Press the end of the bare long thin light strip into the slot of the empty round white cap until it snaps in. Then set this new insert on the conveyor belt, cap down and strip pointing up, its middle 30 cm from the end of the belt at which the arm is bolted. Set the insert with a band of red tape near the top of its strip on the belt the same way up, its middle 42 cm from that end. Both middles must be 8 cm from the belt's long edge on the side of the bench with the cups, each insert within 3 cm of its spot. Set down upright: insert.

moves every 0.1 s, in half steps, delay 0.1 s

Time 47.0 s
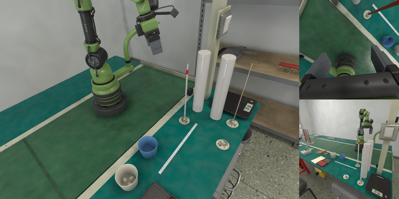C539 R500564408519598500519496402094

hold
R511498492501500498500
R530496479501502494497
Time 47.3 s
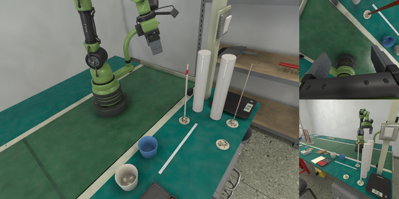C539 R500564408519598500519496402094

R554492459503506488500
R576488441504508482497
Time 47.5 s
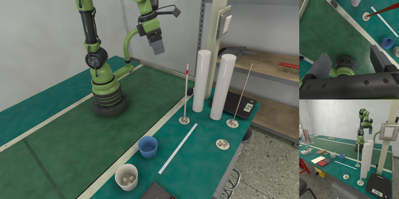C539 R503564406521598500518496402091

R589486427506510478500
R594486418505512476500
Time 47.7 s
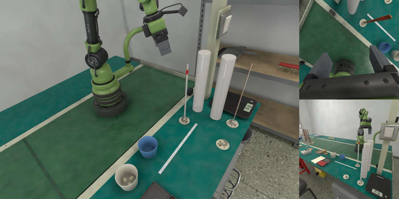C539 R510563400526596501516497401088

R594488412506512474500
R592492406506512474495
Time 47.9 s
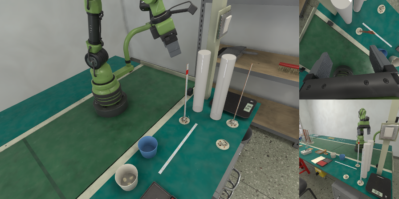C539 R518561393533594502512498401088

R590500403506510472500
R586508401506510472500
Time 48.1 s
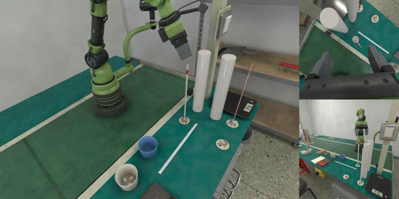C539 R525561387539592503509499400083

R580520400507508470500
R575532401505508469500
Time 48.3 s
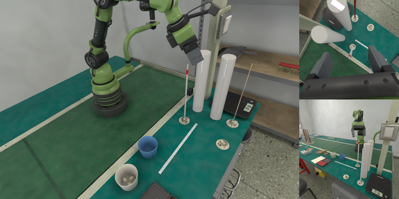C539 R534562376548588504506501400083

R566550405505508471500
R557568412503508475497
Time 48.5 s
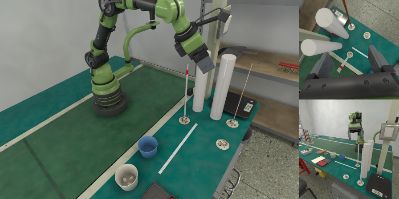C539 R541565368555583505504503400083

R545586422501508478500
R537600431500508482500
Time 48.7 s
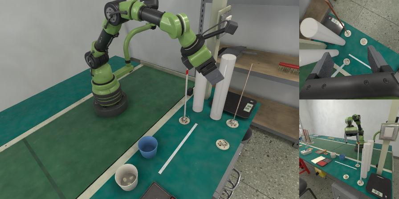C539 R544569362560580505503504400080

R529610443499508484500
R524616454498508486500
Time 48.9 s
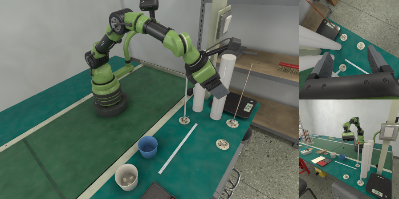C539 R549580354565576503500504400080

R520618463497510488500
R516620470496512489500
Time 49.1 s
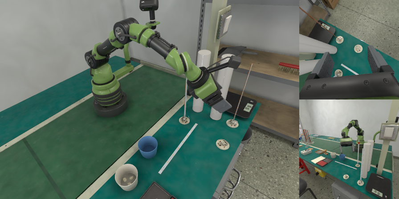C539 R551590351569573502498504400080

R515618478496512489500
R513614486495512491500
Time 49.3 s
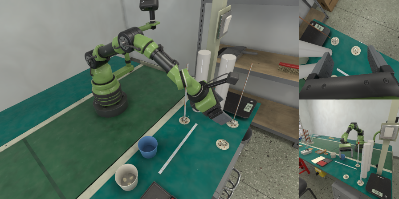C539 R552601348571570499495503400080

R511606490495512491500
R511598494494512493500
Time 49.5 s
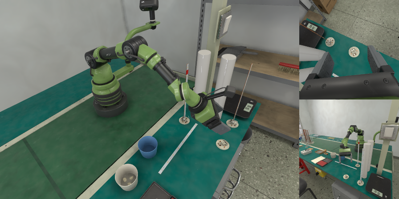C539 R554611347573568495491502400080

R511586496496512494500
R510570498496510494500
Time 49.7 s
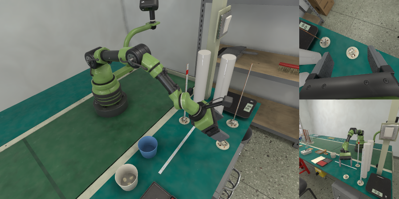C539 R555619346574566492488501401080

R507546499
R503524499497504496500
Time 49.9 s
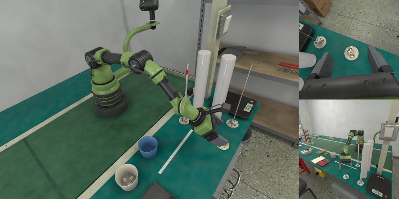C539 R555624346575565489485501401080

hold
hold
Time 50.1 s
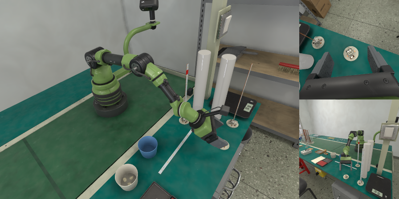C539 R556627346576564488484500401080

hold
R502502501500500500495
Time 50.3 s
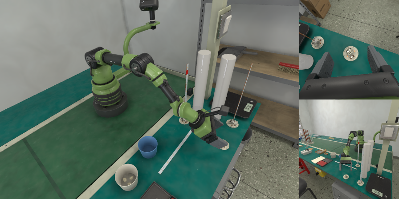C539 R556627346576564487484500401080

R510510498
R517520497500500500494
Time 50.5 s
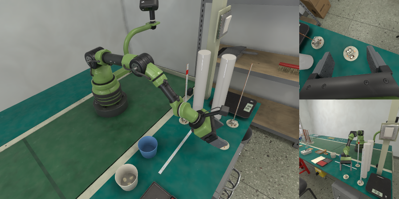C539 R556627346576564487484500401075

R522528495
R524530496502500501496
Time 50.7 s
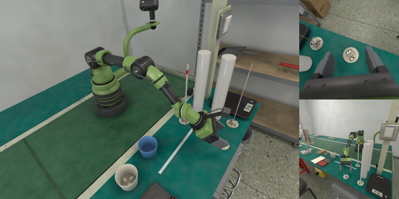C539 R558629346576564487484500401070

R523528498
R519526498500500500496
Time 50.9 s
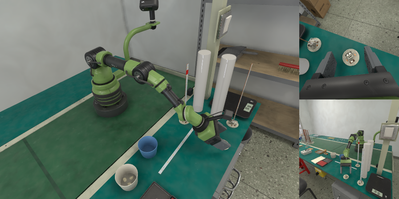C539 R559632345576564488484500401066

R512524497
R508522497
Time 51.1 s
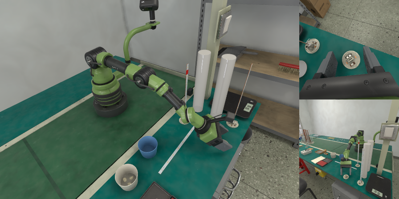C539 R561634345576564488484500401062

hold
R502508501
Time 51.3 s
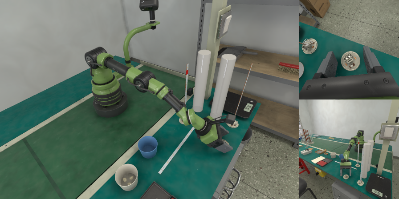C539 R562636345576564488484500401062

hold
hold
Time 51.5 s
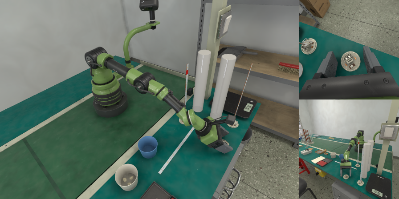C539 R562637345576564488484500401062

hold
R500500500500500500474
hold
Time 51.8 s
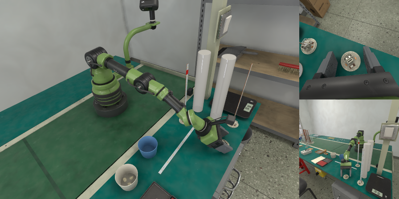C539 R562637345576564488484500401062

hold
hold
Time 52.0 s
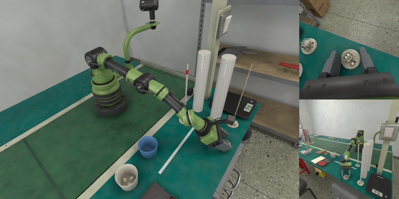C539 R562637345576564488484500401046

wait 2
R500492500
R496486503500504500500
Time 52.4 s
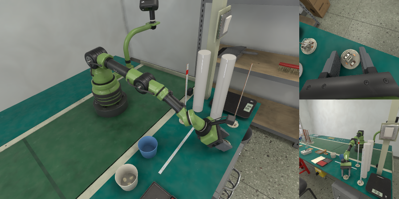C539 R562637345576564488484500401046

R494486504500506500500
R490492507500510500500
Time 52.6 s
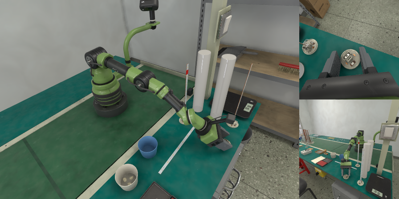C539 R562635345576564487483500402046

R488498507500510500500
R488500507499510502500
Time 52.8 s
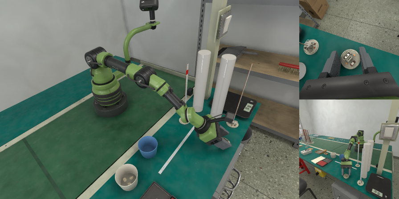C539 R561635346575564485480500402046

R488500507499510502500
R488500507500510500500
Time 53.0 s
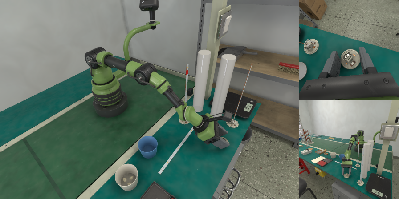C539 R560635346575564482477500403046

R488500507502512501500
R488500507502512501500
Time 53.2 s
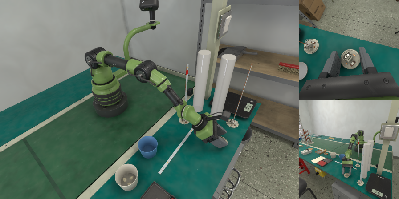C539 R559635347574564480474500404046

R489500508500512500500
R487500509500512500500
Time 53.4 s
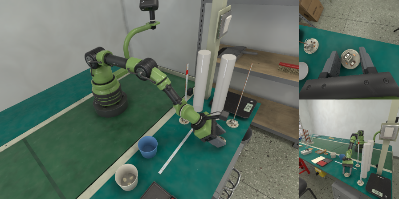C539 R558635348573565477470500405046

R487500509500512500500
R487502509500512500500
